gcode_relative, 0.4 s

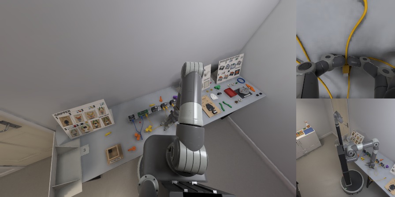R 428 -86 3, 1 0 -100, -57 82 -1, 3, tips 0 -13 157, 30 125 156, 0 14 159, -30 125 156. Base. Camera 11 159 1043, 56 2 -83, 4 -100 0

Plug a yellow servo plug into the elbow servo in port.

G91 G1 X0.3 Y-0.1 Z0.3 A0.0 B0.0 C0.0 S0.0
M100 (thumb) 0.0 6.8 -3.4
M100 (index) 0.0 -10.5 8.0
M100 (middle) 0.0 -10.9 -5.6
M100 (ring) 0.0 -10.6 8.0
